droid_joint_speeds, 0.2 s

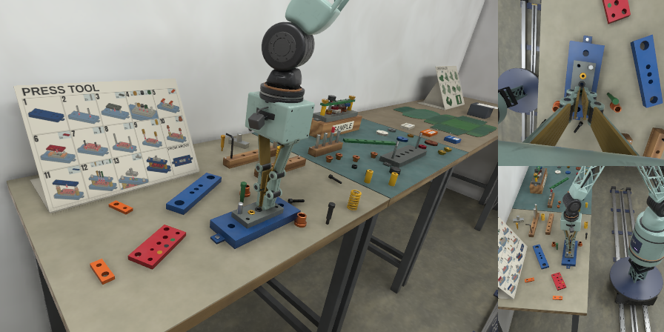R joints 1 31 120 -1 29 -64, 667 -13 910, 0 -1 -100, 90 -44 0, 7. Torso joints 72. Base. Camera 491 623 1292, 31 -85 -42, -92 -38 10

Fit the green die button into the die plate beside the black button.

[-0.01, -0.03, -0.02, 0.00, 0.05, 0.01, 0.95, 0.001, 0.000, 0.000, 0.00]
